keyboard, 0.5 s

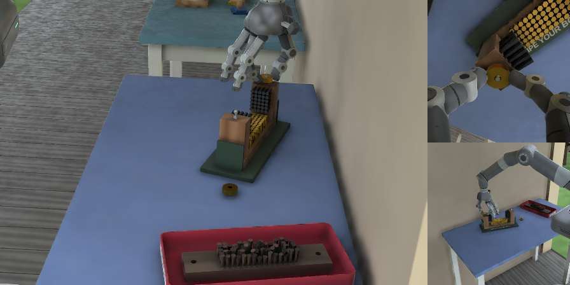R 147 580 1492, 0 100 0, -89 0 -45, 25, tips 0 -27 175, 30 95 176, 0 22 177, -30 95 176. Camera 729, 2 46 89, 100 -4 0

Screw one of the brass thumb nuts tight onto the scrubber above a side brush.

> q23 z13 thumb 0 -21 5 index 0 4 -2 middle 0 29 9 ring 0 4 -2
